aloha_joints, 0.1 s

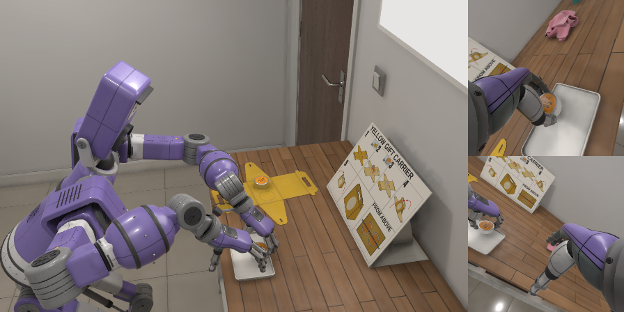R joints 52 109 -3 118 97 -63 29, 448 -371 231, 0 0 -100, 100 0 0, 96, tips 15 -12 123, 21 106 124, 4 106 125, -13 107 122. L joints 112 7 -82 88 54 -69 46, 546 -150 54, 0 0 -100, -80 60 0, 49, tips 15 -13 124, 24 -76 125, 6 -77 125, -10 -42 57. Torso joints 333. Base. Camera 362 -1179 1065, 10 84 -54, 99 -14 -4
[1.953, 0.123, -1.424, 1.530, 0.934, -1.207, 0.795, 0.51, 0.015, -0.013, 0.124, 0.024, -0.076, 0.125, 0.006, -0.077, 0.125, -0.010, -0.042, 0.057, 0.911, 1.908, -0.045, 2.068, 1.699, -1.102, 0.511, 1.00, 0.015, -0.012, 0.123, 0.021, 0.106, 0.124, 0.004, 0.106, 0.125, -0.013, 0.107, 0.122, 0.333, 0.000, 0.000, 0.000]

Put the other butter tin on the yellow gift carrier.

[2.003, 0.151, -1.401, 1.558, 0.979, -1.248, 0.808, 0.35, 0.016, -0.028, 0.122, 0.023, -0.070, 0.124, 0.006, -0.068, 0.123, -0.010, -0.042, 0.057, 0.909, 1.909, -0.043, 2.068, 1.699, -1.102, 0.512, 1.00, 0.015, -0.012, 0.123, 0.021, 0.106, 0.124, 0.004, 0.106, 0.125, -0.013, 0.107, 0.122, 0.333, 0.000, 0.000, 0.000]
